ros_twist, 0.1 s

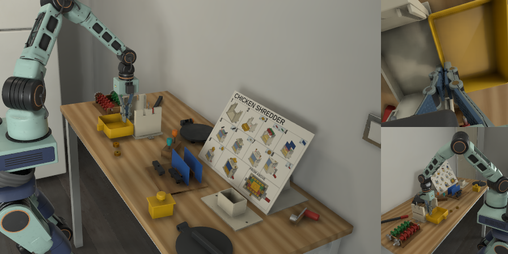R 468 193 52, -1 -1 -100, -100 1 1, 2. Base. Camera -181 -1383 827, 48 77 -43, 86 -50 7

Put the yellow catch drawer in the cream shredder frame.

twist: {linear: {x: 0.023, y: -0.004, z: -0.001}, angular: {x: 0.00, y: 0.00, z: 0.00}}
gripper: {position: 0.000}
cmd_vel: {linear: {x: 0.000, y: 0.000}, angular: {z: 0.00}}
